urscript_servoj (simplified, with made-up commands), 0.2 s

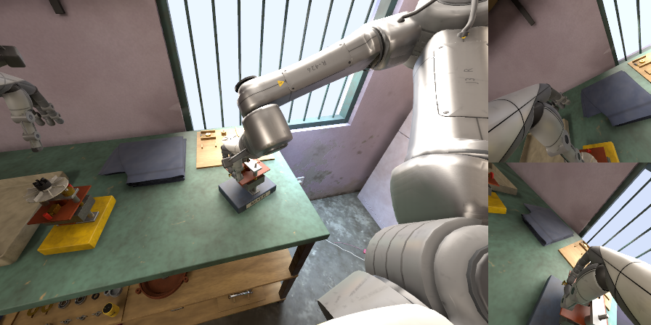R joints 111 75 -104 135 -118 61 -91, 492 -191 113, 4 0 -100, 100 7 4, 0, tips 18 42 122, 19 60 123, 7 48 68, -11 47 60. L joints 77 57 -44 115 66 -99 66, 658 190 276, 0 0 -100, -100 0 0, 104, tips 9 10 133, 25 -112 135, 6 -113 135, -11 -113 131. Torso joints 629. Base. Head -27 41. Camera 130 -39 496, 67 -35 -65, -46 -89 0
right: servoj([1.9356, 1.3123, -1.8125, 2.3499, -2.0570, 1.0610, -1.5921])
right: rq_move(255)
right: set_thumb([0.018, 0.042, 0.122])
right: set_index([0.019, 0.060, 0.123])
right: set_middle([0.007, 0.048, 0.068])
right: set_ring([-0.011, 0.047, 0.060])
left: servoj([1.3492, 1.0021, -0.7658, 2.0092, 1.1597, -1.7321, 1.1538])
left: rq_move(0)
left: set_thumb([0.009, 0.010, 0.133])
left: set_index([0.025, -0.112, 0.135])
left: set_middle([0.006, -0.113, 0.135])
left: set_ring([-0.011, -0.113, 0.131])
set_torso([0.629])
set_base([0.000, 0.000, 0.0000])
set_head([-0.4755, 0.7081])

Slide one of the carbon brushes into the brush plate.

right: servoj([1.9260, 1.2566, -1.7949, 2.3478, -2.0610, 1.1755, -1.4352])
right: set_thumb([0.018, 0.047, 0.120])
right: set_index([0.020, 0.055, 0.121])
set_base([0.000, 0.000, -0.0001])
